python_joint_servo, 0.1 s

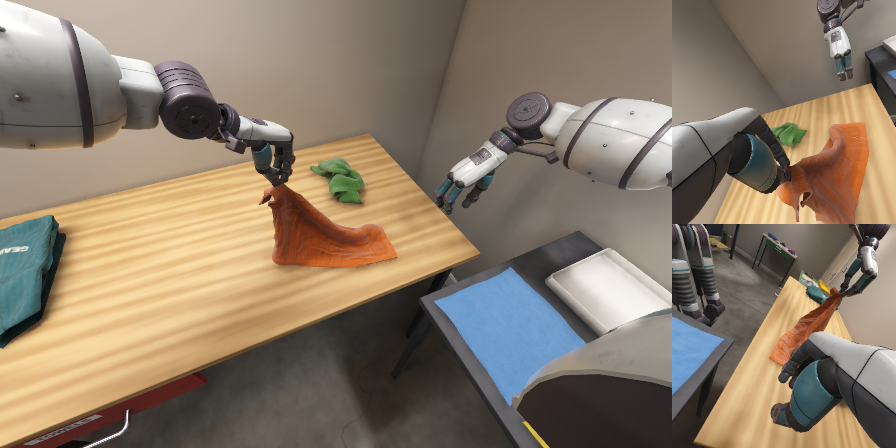R joints 49 80 -43 93 118 -74 -84, 544 -519 968, 1 0 -100, 8 100 0, 36, tips 22 30 153, 30 86 155, 6 86 155. L joints 128 29 -121 108 86 -28 26, 663 -76 1092, 2 -4 -100, -53 85 -5, 0, tips 20 -50 153, 25 -70 154, 5 -54 151. Torso joints 525. Base. Head -20 49. Camera 154 -27 1498, 62 -23 -75, -34 -94 0
right.servo_j([0.860, 1.392, -0.744, 1.627, 2.059, -1.294, -1.458])
right.gripper.move(0.036)
right.move_thumb(0.022, 0.030, 0.153)
right.move_index(0.030, 0.086, 0.155)
right.move_middle(0.006, 0.086, 0.155)
left.servo_j([2.232, 0.503, -2.111, 1.880, 1.494, -0.489, 0.451])
left.gripper.move(0.000)
left.move_thumb(0.020, -0.050, 0.153)
left.move_index(0.025, -0.070, 0.154)
left.move_middle(0.005, -0.054, 0.151)
torso.move(0.525)
base.move(0.000, 0.000, 0.000)
head.move(-0.351, 0.851)

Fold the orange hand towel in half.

right.servo_j([0.862, 1.395, -0.742, 1.630, 2.060, -1.293, -1.457])
right.move_thumb(0.022, 0.029, 0.154)
right.move_middle(0.006, 0.087, 0.155)
left.servo_j([2.265, 0.537, -2.104, 1.876, 1.517, -0.502, 0.449])
left.move_thumb(0.027, -0.086, 0.135)
left.move_index(0.029, -0.047, 0.144)
left.move_middle(0.008, -0.048, 0.147)
torso.move(0.524)
head.move(-0.349, 0.850)
